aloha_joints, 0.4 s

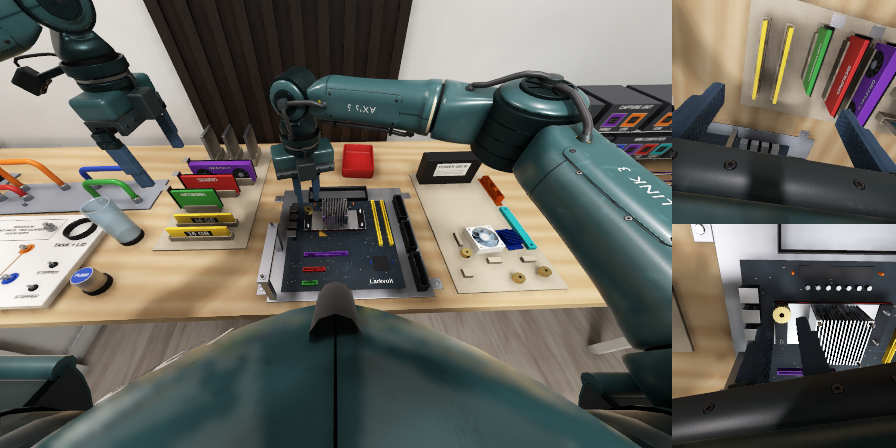R joints 94 1 -93 73 -85 88 55, 475 62 86, 0 0 -100, 27 -96 0, 25. L joints 108 59 -92 96 101 -102 -50, 460 318 191, 0 0 -100, 100 3 0, 110. Torso joints 284. Base. Head 0 50. Camera 106 0 428, 64 0 -77, 0 -100 0
[1.883, 1.028, -1.606, 1.680, 1.762, -1.782, -0.875, 1.00, 1.645, 0.023, -1.626, 1.269, -1.485, 1.538, 0.968, 0.23, 0.284, 0.000, 0.000, 0.000, -0.002, 0.872]

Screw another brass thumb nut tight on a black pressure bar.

[1.883, 1.028, -1.606, 1.680, 1.762, -1.782, -0.876, 1.00, 1.692, 0.228, -1.589, 1.533, -1.459, 1.588, 0.778, 0.29, 0.284, 0.000, 0.000, 0.000, -0.002, 0.872]
